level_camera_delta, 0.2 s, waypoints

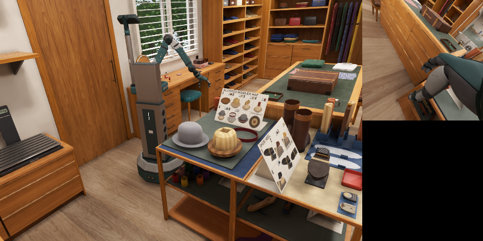R 195 730 2386, 3 99 14, 99 -1 -13, 76, tips 15 1 124, 21 92 126, 4 92 125. Base. Camera 1698, -3 42 91, 100 6 0

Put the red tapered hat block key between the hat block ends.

R529504451500511500501t500500501i500501500m500500500 B500500500
